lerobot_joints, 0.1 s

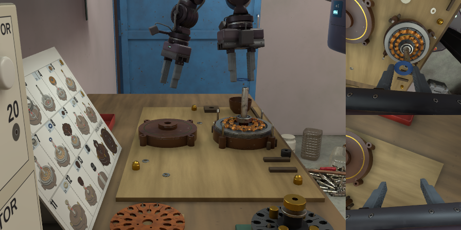R joints 107 44 -119 95 -58 4 -64, 570 -214 963, 24 11 -96, 42 -91 0, 68. L joints 124 -3 -116 102 -70 33 -67, 377 -6 1020, -5 24 -97, -97 -25 -1, 37. Torso joints 761. Base. Camera 552 954 1214, 0 -96 -29, -100 0 0
{"right_j1.pos": 107.3, "right_j2.pos": 44.3, "right_j3.pos": -119.1, "right_j4.pos": 95.1, "right_j5.pos": -58.1, "right_j6.pos": 4.0, "right_j7.pos": -63.9, "right_grip.pos": 62, "left_j1.pos": 123.9, "left_j2.pos": -3.1, "left_j3.pos": -115.9, "left_j4.pos": 102.2, "left_j5.pos": -70.4, "left_j6.pos": 33.3, "left_j7.pos": -67.1, "left_grip.pos": 34, "t1.pos": 761.4, "forward.pos": 0.0, "left.pos": 0.0, "turn_left.pos": 0.0}

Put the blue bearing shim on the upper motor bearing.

{"right_j1.pos": 107.3, "right_j2.pos": 44.2, "right_j3.pos": -119.1, "right_j4.pos": 95.0, "right_j5.pos": -58.1, "right_j6.pos": 4.0, "right_j7.pos": -63.8, "right_grip.pos": 62, "left_j1.pos": 123.4, "left_j2.pos": -4.0, "left_j3.pos": -115.1, "left_j4.pos": 101.9, "left_j5.pos": -70.5, "left_j6.pos": 33.3, "left_j7.pos": -66.1, "left_grip.pos": 28, "t1.pos": 761.4, "forward.pos": 0.0, "left.pos": 0.0, "turn_left.pos": 0.0}
